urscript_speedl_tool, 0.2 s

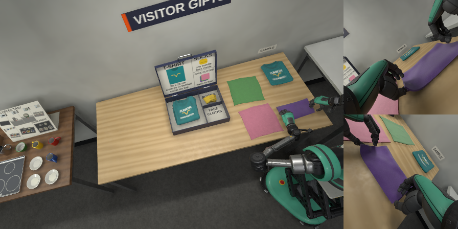R 846 1424 721, 5 100 -4, -65 7 76, 26, tips 15 26 124, 21 67 125, 4 67 125, -12 68 121, -28 70 109. L 632 1430 676, 1 84 54, -1 54 -84, 26, tips 15 -26 124, 21 -67 126, 4 -67 125, -13 -67 122, -27 -69 109. Base. Camera 2270, -14 87 47, 99 16 0

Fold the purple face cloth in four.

speedl(in_tool([0.010, -0.010, 0.003, -0.08, 0.00, 0.18]), a=5) # right
rq_move(187) # right
set_thumb([0.000, 0.000, 0.000]) # right
set_index([0.000, 0.000, 0.000]) # right
set_middle([0.000, 0.000, 0.000]) # right
set_ring([0.000, 0.000, 0.000]) # right
set_little([0.000, 0.000, 0.000]) # right
speedl(in_tool([0.005, -0.002, 0.004, -0.04, 0.03, -0.02]), a=5) # left
rq_move(184) # left
set_thumb([0.000, 0.000, 0.000]) # left
set_index([0.000, 0.000, 0.000]) # left
set_middle([0.000, 0.000, 0.000]) # left
set_ring([0.000, 0.000, 0.000]) # left
set_little([0.000, 0.000, 0.000]) # left
set_base([0.000, 0.000, 0.00])
